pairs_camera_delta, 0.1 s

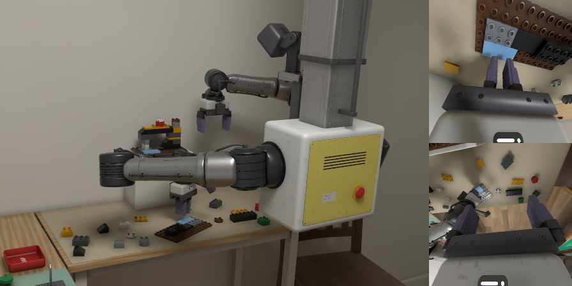R -3 -56 1965, -5 97 24, 85 -9 52, 94. L -109 231 1874, -5 97 25, -50 19 -85, 14. Base. Camera 734, 5 -97 -24

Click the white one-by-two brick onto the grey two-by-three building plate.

R: position x=+0 y=+0 z=+0 | L: position x=-22 y=-9 z=-11 rotation rx=+1.0 ry=-18.9 rz=-4.7 grip=+31 | base forward=+0 left=+0 turn_left=+0.0
